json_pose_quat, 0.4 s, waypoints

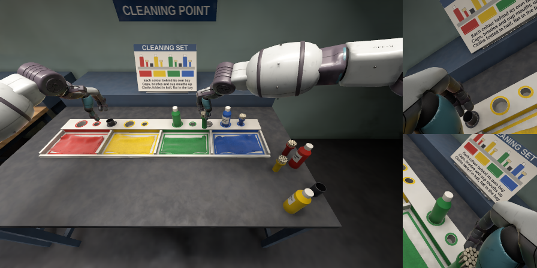R 781 -16 189, -1 0 -100, 91 42 -1, 28, tips 21 32 153, 30 82 154, 6 80 155. L 767 496 205, 0 0 -100, -100 -8 0, 56, tips 21 -20 153, 30 -96 154, 5 -96 155. Base. Head 0 46. Camera 200 0 636, 70 0 -72, 0 -100 0
{"right": {"position": [0.781, -0.016, 0.189], "rotation": [0.002, -0.537, -0.844, 0.003], "gripper": 0.028, "thumb": [0.021, 0.032, 0.153], "index": [0.030, 0.082, 0.154], "middle": [0.006, 0.080, 0.155]}, "left": {"position": [0.767, 0.496, 0.205], "rotation": [0.001, -0.735, 0.678, 0.000], "gripper": 0.056, "thumb": [0.021, -0.020, 0.153], "index": [0.030, -0.096, 0.154], "middle": [0.005, -0.096, 0.155]}, "base": [0.000, 0.000, 0.000], "head": [-0.001, 0.799]}

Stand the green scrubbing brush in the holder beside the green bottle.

{"right": {"position": [0.868, 0.058, 0.151], "rotation": [0.001, -0.548, -0.836, 0.000], "gripper": 0.014, "thumb": [0.023, 0.044, 0.150], "index": [0.030, 0.074, 0.152], "middle": [0.006, 0.077, 0.153]}, "left": {"position": [0.767, 0.496, 0.204], "rotation": [0.000, -0.735, 0.678, -0.001], "thumb": [0.021, -0.019, 0.153], "middle": [0.005, -0.096, 0.154]}, "head": [0.001, 0.799]}
